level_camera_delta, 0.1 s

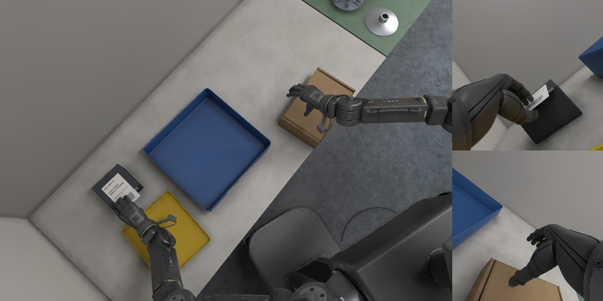R 251 984 433, -21 97 14, -64 -24 73, 75, tips 13 -5 105, 18 83 105, 3 83 105, -11 83 102, -24 83 88. L -323 1066 114, -51 72 47, 53 69 -49, 17, tips 13 -22 105, 17 -52 106, 3 -52 106, -10 -55 102, -23 -56 92. Base. Camera 1986, 1 96 26, 100 -1 0

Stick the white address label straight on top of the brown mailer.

R500500500500500500499t500500500i500500500m500500500l500500500 L499500500500500500483t500495500i500507500m500506500r500505500l500505500 B500500500
